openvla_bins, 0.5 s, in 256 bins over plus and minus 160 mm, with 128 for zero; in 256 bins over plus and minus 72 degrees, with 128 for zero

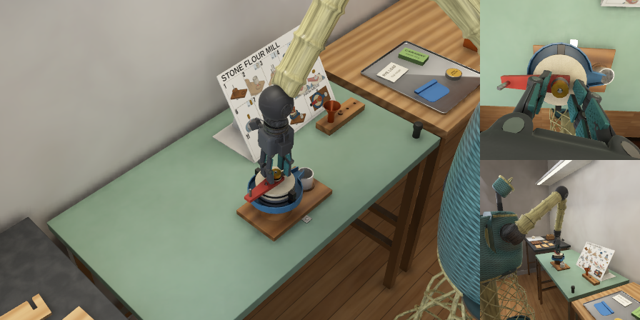R 97 28 1615, 4 73 69, 86 -37 35, 42. Base. Camera 1299, -3 -73 -69

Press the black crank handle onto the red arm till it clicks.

127 118 119 129 127 128 96 128 128 128
